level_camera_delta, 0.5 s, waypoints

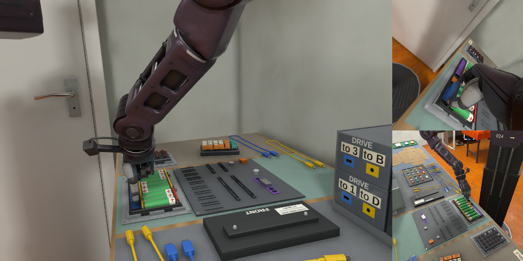R -141 250 553, -1 100 1, -25 -1 97, 19, tips 13 17 105, 12 60 105, 5 37 53, -8 35 48, -18 35 43. Base. Camera 290, -1 22 98, 100 5 0

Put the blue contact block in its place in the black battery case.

R500510501500500500485t501515497i503486497m500500500r500500500l500499501 B500500500
